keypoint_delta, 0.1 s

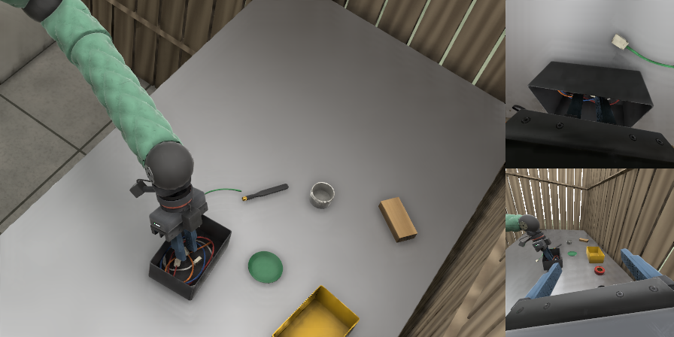R -43 1161 351, 80 7 60, 59 -33 -74, 110. L 85 1371 723, 24 91 -33, 65 10 75, 22. Camera 1405, 13 82 56, 99 -16 0

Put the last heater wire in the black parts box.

R500500500500500500500500500 L499498501501500500501500499
